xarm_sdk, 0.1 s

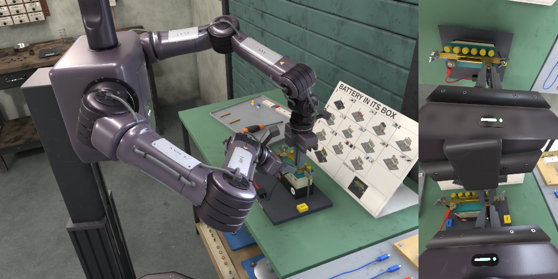R 533 -12 139, 76 22 -61, 27 -96 0, 8. L 562 -3 150, 0 0 -100, 27 -96 0, 9. Base. Camera 278 -887 814, 1 85 -52, 99 -7 -8
right.set_servo_cartesian([532.7, -11.8, 138.6, -179.9, -52.1, 15.7])
right.set_gripper_position(59)
left.set_servo_cartesian([562.2, -2.5, 150.3, -179.8, 0.2, 15.8])
left.set_gripper_position(69)
base.move(0.0, 0.0, 0.0)

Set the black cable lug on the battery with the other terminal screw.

right.set_servo_cartesian([531.7, -10.8, 137.0, -179.9, -52.1, 15.7])
right.set_gripper_position(0)
left.set_servo_cartesian([561.6, -2.8, 143.5, -180.3, -0.2, 15.8])
left.set_gripper_position(0)
base.move(0.0, 0.1, 0.0)
